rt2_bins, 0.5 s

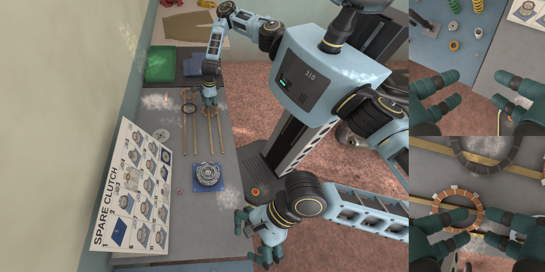R 310 -289 731, -1 0 -100, -13 -99 0, 18, tips 19 -17 109, 19 17 109, -19 17 109, -19 -16 109. L 511 348 895, 45 12 -89, 1 -99 -12, 41, tips 19 28 113, 19 -28 113, -19 -28 113, -19 28 113. Base. Camera 653 348 1450, -27 -52 -81, -91 42 4

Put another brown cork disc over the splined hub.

0 128 128 112 129 127 130 215 128 128 128 128 128 128 128 128 128 128 128 128 128 128 128 128 128 128 162 128 128 128 128 128 128 128 128 128 128 128 128 128 128 128
